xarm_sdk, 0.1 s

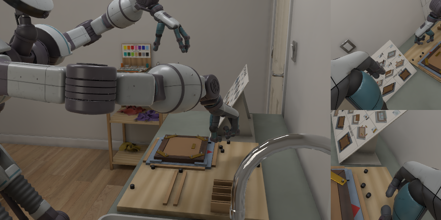R 821 93 85, 1 2 -100, 70 71 3, 11, tips 24 35 133, 26 79 135, 9 54 93. L 553 474 370, 0 1 -100, -97 25 0, 119, tips 21 14 152, 30 -130 154, 6 -130 154. Base. Camera 855 -1153 574, -19 94 -29, 98 19 -2
right.set_servo_cartesian([821.2, 92.7, 85.1, 178.5, -0.3, 135.2])
right.set_gripper_position(76)
right.move_thumb(24.2, 35.4, 133.2)
right.move_index(26.1, 78.7, 135.2)
right.move_middle(8.5, 54.1, 92.8)
left.set_servo_cartesian([552.7, 474.2, 370.5, -179.9, 0.3, -104.6])
left.set_gripper_position(850)
left.move_thumb(21.4, 13.5, 151.9)
left.move_index(29.9, -129.6, 153.6)
left.move_middle(5.8, -130.1, 154.5)
base.move(0.0, 0.0, 0.0)

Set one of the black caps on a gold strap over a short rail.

right.set_servo_cartesian([874.3, 67.7, 84.1, 178.2, -0.1, 135.1])
right.set_gripper_position(64)
right.move_thumb(24.2, 36.4, 133.2)
right.move_index(26.1, 78.7, 136.2)
right.move_middle(8.5, 55.1, 92.8)
left.set_servo_cartesian([552.8, 474.8, 370.5, -179.9, 0.3, -104.6])
base.move(-0.1, 0.0, 0.0)
